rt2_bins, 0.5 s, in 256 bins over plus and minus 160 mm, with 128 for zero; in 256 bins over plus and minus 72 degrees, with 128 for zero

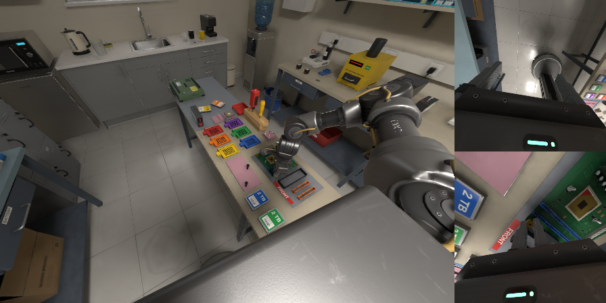R 403 -414 48, -1 0 -100, 86 -51 -1, 14. L 477 416 438, 0 0 -100, 0 -100 0, 110. Base. Camera 121 -30 704, 59 -25 -77, -39 -92 0

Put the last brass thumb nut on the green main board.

0 128 129 128 128 128 128 232 128 128 128 128 128 128 0 128 128 128
